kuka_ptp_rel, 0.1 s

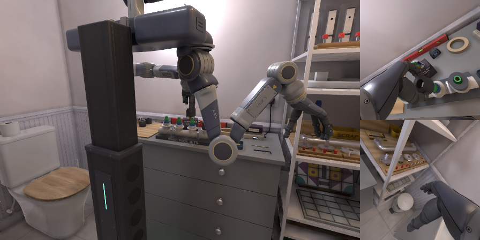R joints 103 29 -30 118 22 -105 1, 209 -567 187, 0 1 -100, 50 -87 -1, 96, tips 15 -12 123, 21 106 124, 4 106 125, -13 107 122, -28 104 102. L joints 2 90 -94 100 55 -103 114, 435 -30 194, 0 0 -100, -94 -34 0, 45, tips 15 -15 124, 24 -75 125, 7 -76 125, -10 -42 56, -22 -42 51. Torso joints 681. Base. Camera -524 -485 388, 85 47 -24, 48 -88 -1

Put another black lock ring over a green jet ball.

R: PTP_REL {A1 0.12, A2 -0.24, A3 -0.13, A4 -0.08, A5 -0.10, A6 0.27, A7 -0.12}
L: PTP_REL {A1 -0.99, A2 0.00, A3 -0.64, A4 -0.90, A5 0.23, A6 0.10, A7 0.63}
L: GRIP(30.6)
SET_torso({t1 1.3})
